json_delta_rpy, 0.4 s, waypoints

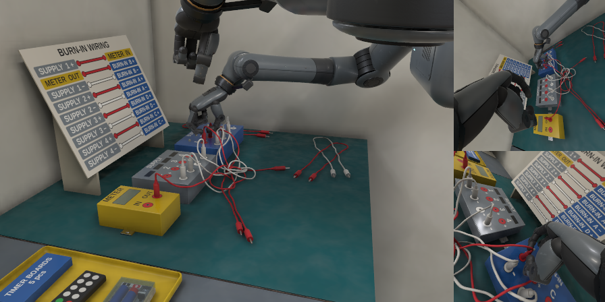R 616 -254 74, 3 3 -100, 87 49 4, 2, tips 17 33 105, 25 58 107, 6 45 63, -14 43 57. L 502 99 293, 17 -1 -99, -48 87 -9, 7, tips 17 -30 108, 25 -63 109, 6 -44 75, -13 -40 66. Base. Camera 253 762 424, 26 -90 -35, -96 -28 0

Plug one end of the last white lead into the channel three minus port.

{"right": {"position": {"x": 6.0, "y": -7.0, "z": 31.3}, "rotation": {"roll": 0.0, "pitch": -0.1, "yaw": 0.0}, "grip": 0.06, "thumb": {"thumb_x": 0.0, "thumb_y": -2.1, "thumb_z": 2.1}, "index": {"index_x": 0.1, "index_y": 3.8, "index_z": 1.3}, "middle": {"middle_x": 0.0, "middle_y": -1.0, "middle_z": 6.7}, "ring": {"ring_x": 0.0, "ring_y": -1.1, "ring_z": 5.1}}, "left": {"position": {"x": 0.0, "y": -0.2, "z": -0.1}, "thumb": {"thumb_x": -0.1, "thumb_y": 0.0, "thumb_z": 0.0}, "index": {"index_x": 0.3, "index_y": -0.3, "index_z": -0.1}, "middle": {"middle_x": 0.0, "middle_y": 0.2, "middle_z": -0.3}, "ring": {"ring_x": -0.1, "ring_y": -0.4, "ring_z": -0.1}}}
